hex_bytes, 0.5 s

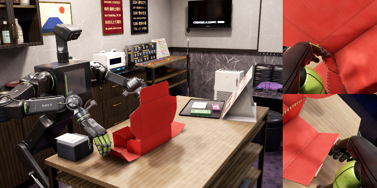R -192 528 1142, 0 100 -1, 87 0 -50, 66, tips 15 7 125, 20 88 125, 4 87 125, -13 88 122, -27 89 109. L 43 520 1439, 9 100 -4, -79 9 61, 96, tips 14 32 109, 21 -99 126, 4 -116 119, -12 -104 122, -28 -102 103. Base. Camera 592, -1 25 97, 100 3 0

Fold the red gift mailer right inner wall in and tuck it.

9B38665AE7EE80146E3858007DC80080883A8017FF82B8007FF8198007FE82D7ED7FD7FF7FC80080080000D800800800800800800800800800800800800800800800800800800
